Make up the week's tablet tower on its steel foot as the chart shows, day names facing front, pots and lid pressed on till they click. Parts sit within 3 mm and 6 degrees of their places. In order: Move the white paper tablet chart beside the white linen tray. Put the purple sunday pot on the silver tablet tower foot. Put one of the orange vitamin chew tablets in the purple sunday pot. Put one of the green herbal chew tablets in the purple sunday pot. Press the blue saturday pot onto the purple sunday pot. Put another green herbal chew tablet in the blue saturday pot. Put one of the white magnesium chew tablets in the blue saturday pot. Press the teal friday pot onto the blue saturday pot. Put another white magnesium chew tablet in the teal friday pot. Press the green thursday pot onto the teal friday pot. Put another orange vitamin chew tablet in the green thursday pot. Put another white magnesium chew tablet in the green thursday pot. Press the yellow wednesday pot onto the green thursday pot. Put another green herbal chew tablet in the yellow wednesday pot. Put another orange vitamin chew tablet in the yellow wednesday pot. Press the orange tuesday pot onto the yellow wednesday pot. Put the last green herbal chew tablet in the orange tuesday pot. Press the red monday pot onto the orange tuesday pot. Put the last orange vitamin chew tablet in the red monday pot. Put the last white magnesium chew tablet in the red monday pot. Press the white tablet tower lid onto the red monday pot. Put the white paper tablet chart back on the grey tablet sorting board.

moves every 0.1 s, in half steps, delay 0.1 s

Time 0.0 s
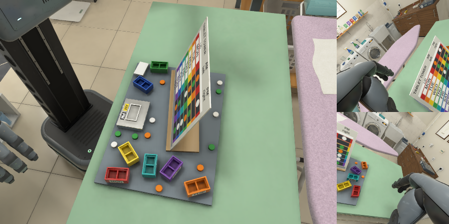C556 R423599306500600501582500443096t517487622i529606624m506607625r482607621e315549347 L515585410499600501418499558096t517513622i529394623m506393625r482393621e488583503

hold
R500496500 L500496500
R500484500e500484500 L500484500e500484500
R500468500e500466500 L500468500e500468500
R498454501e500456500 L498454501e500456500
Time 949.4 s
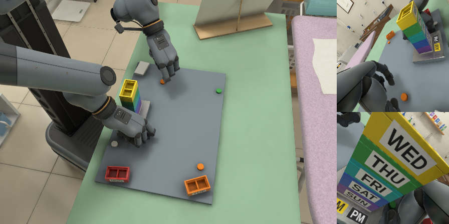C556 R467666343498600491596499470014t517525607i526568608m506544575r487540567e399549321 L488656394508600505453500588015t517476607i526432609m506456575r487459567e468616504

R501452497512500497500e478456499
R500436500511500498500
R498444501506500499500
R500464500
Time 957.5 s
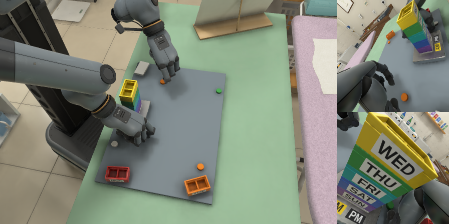C556 R467665343497600492596501471015t517524608i526569609m506544575r487540567e399546322 L489656394508600505453500588015t517476607i526432609m506456575r487459567e468616504

R499514503
R498510501
hold
hold
R497494499504500500500
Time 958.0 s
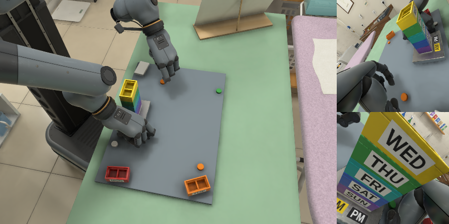C556 R467666343498600492596500470014t517525607i526568608m506544575r487540567e400548322 L488656394508600505453500588015t517476607i526432609m506456575r487459567e468616504

R497476499509500499500
R499452498511500498500
R500436500510500497500
R500444500
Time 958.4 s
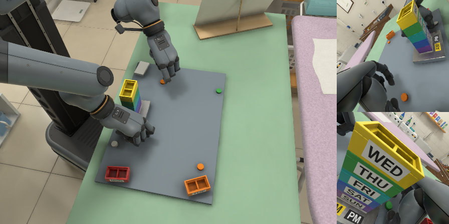C556 R467661343498600497596501470015t517524608i526568609m506544575r487540567e396544321 L489656394508600505453500588015t517476607i526432609m506456575r487459567e468616504

R500464500
R501482502e499480505
Re502490503
hold
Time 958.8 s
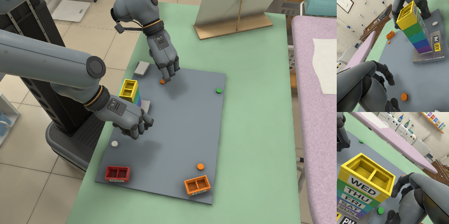C556 R467653343499600499595500470015t517524608i526568609m506544575r487540567e393537322 L488656394508600505453500588015t517476607i526432609m506456575r487459567e468616504

hold
R499518498498500501500
R499536498494500501500
R500550500490500503500
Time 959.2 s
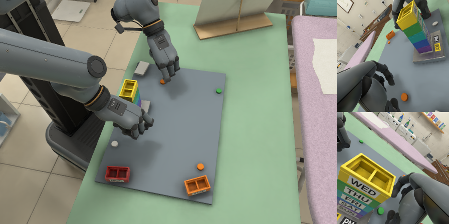C556 R467654343499600499595501470015t517524608i526568609m506544575r487540567e394538322 L488656394508600505453500588015t517476607i526432609m506456575r487459567e468616504

R503554501490500503500
R501544502494500501500
R498530501496500500500
R497518499
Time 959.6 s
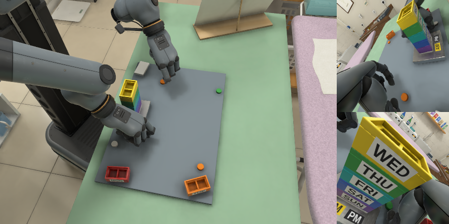C556 R467665343497600493596501470015t517524608i526568609m506544575r487540567e399546322 L489656394508600505453500588015t517476607i526432609m506456575r487459567e468616504

R500512500
R498512501
hold
hold
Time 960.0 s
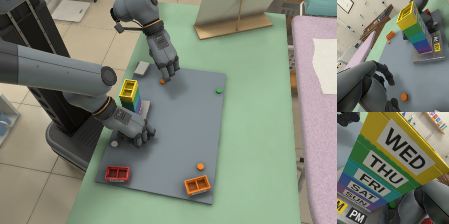C556 R467667343497600491595500470014t517525607i526568608m506544575r487540567e400548322 L488656394509600505453500588015t517476607i526432609m506456575r487459567e468616504

R497494499504500500500
R497476499510500497500
R499452498511500496500
R497438499510500497500e475448501
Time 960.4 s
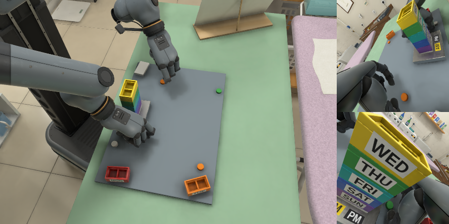C556 R467663343499600496595500470015t517524608i526569609m506544575r487540567e398547321 L489656394508600505453500588015t517476607i526432609m506456575r487459567e468616504

R500446500506498499500
R501462502
R500482500
hold
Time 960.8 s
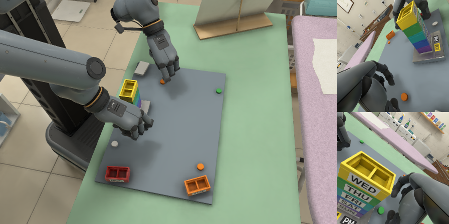C556 R467653343500600500596500471015t517524608i526569609m506544575r487540567e393538322 L488656394508600505453500588015t517476607i526432609m506456575r487459567e468616504

hold
hold
R501516502496500500500
R502534503492500502500
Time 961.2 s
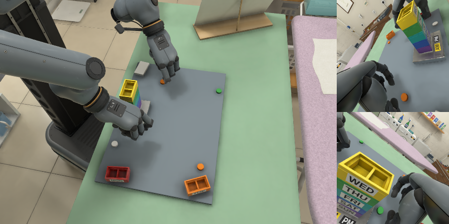C556 R467653343500600499596500471015t517524608i526569609m506544575r487540567e393537322 L488656394508600505453500588015t517476607i526432609m506456575r487459567e468616504

R501548502490502503500
R501552502490502503500
R501542502492500502500
R501528502
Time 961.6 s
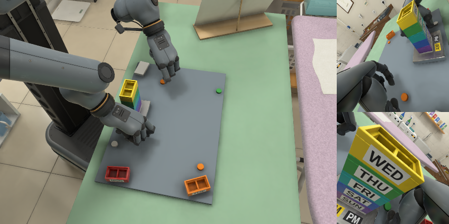C556 R467664343497600493595501470015t517524608i526569609m506544575r487540567e398544322 L488656394508600505453500588015t517476607i526432609m506456575r487459567e468616504

R500518500497500499500
R498514501
hold
hold
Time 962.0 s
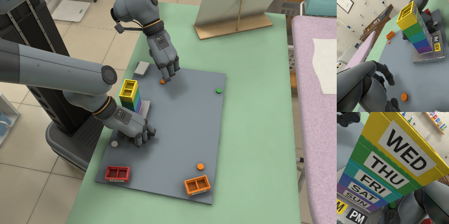C556 R467666343498600491596500470015t517525608i526568609m506544575r487540567e400548322 L488656394508600505453500588015t517476607i526432609m506456575r487459567e468616504

hold
R497494499504500500500
R497476499511500498500
R499452498512500497500
R499438498510500497500
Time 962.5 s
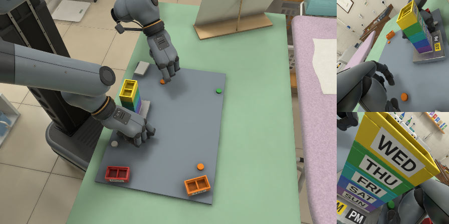C556 R467664343498600495595500470015t517524608i526569609m506544575r487540567e398546322 L489656394508600505453500588015t517476607i526432609m506456575r487459567e468616504

R500446500506500499500
R500462500
R501482502
R500496500e506490506
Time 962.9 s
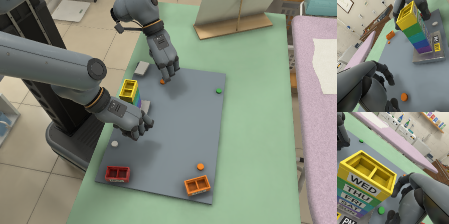C556 R467653343500600500595500470015t517524608i526569609m506544575r487540567e393538321 L488656394508600505453500588015t517476607i526432609m506456575r487459567e468616504

Re505494504
hold
R500502500
R500516500496500500500
